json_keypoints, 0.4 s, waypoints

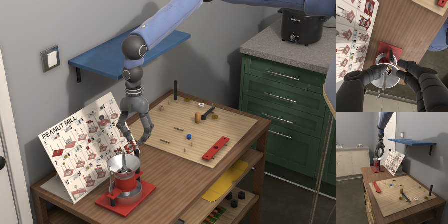R 858 -150 1032, -1 14 -99, -96 28 5, 25, tips 0 -25 176, 15 23 178, -15 23 178. Base. Camera 715 1521 2129, 1 -86 -51, -100 0 -1
{"arm": {"points": [858.7, -166.4, 1150.9, 879.6, -156.0, 1031.0, 836.5, -143.2, 1033.1], "thumb": [0.0, -24.6, 176.4], "index": [15.2, 23.1, 178.3], "middle": [-15.2, 22.6, 177.7]}, "base": [0.0, 0.0, 0.000]}

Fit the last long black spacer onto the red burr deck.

{"arm": {"points": [859.2, -166.3, 1174.9, 879.9, -156.0, 1054.9, 836.3, -143.1, 1057.2], "thumb": [0.0, -24.3, 176.4], "index": [15.2, 23.4, 178.3], "middle": [-15.2, 24.2, 177.7]}, "base": [0.0, 0.0, 0.001]}
